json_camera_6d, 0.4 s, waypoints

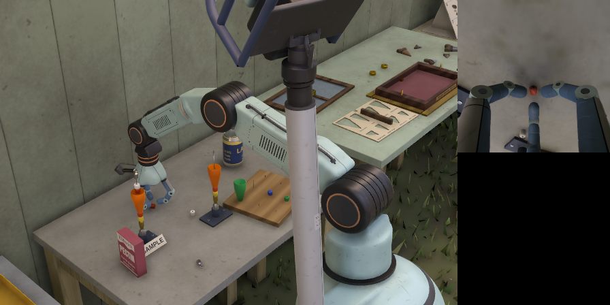R -227 152 1872, 2 85 53, 58 -44 69, 25, tips 0 -21 133, 18 10 133, -17 10 133. Base. Camera 1119, -2 -85 -52
{"arm": {"position": [-0.227, 0.152, 1.872], "rotation": [-0.815, -0.291, 0.502, 0.579, -0.439, 0.686], "gripper": 0.025, "thumb": [0.000, -0.021, 0.133], "index": [0.018, 0.010, 0.133], "middle": [-0.017, 0.010, 0.133]}, "base": [0.000, 0.000, 0.000]}

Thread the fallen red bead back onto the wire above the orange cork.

{"arm": {"position": [-0.227, 0.167, 1.882], "rotation": [-0.815, -0.292, 0.501, 0.580, -0.439, 0.686], "gripper": 0.025, "thumb": [0.000, -0.021, 0.133], "index": [0.018, 0.010, 0.133], "middle": [-0.018, 0.011, 0.133]}, "base": [0.000, 0.000, 0.000]}
